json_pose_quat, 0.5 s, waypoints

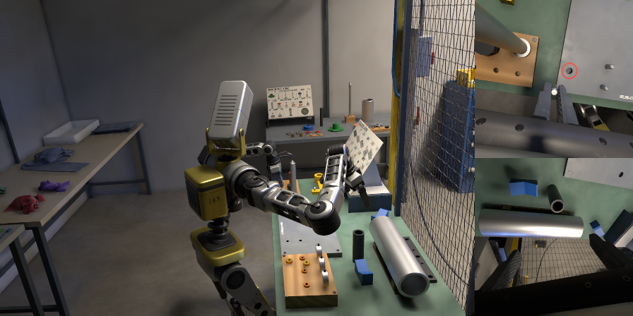R 392 -339 1099, 41 0 -91, 13 99 6, 110. L 436 257 920, 21 -12 -97, -55 -84 -1, 11. Base. Camera -523 -1325 1775, 39 85 -35, 89 -45 -10
{"right": {"position": [0.392, -0.339, 1.099], "rotation": [0.207, 0.067, 0.976, 0.015], "gripper": 0.110}, "left": {"position": [0.436, 0.257, 0.920], "rotation": [0.029, 0.951, -0.283, 0.119], "gripper": 0.011}, "base": [0.000, 0.000, 0.000]}

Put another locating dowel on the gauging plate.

{"left": {"position": [0.343, 0.094, 0.901], "rotation": [0.040, 0.939, -0.322, 0.117], "gripper": 0.000}}
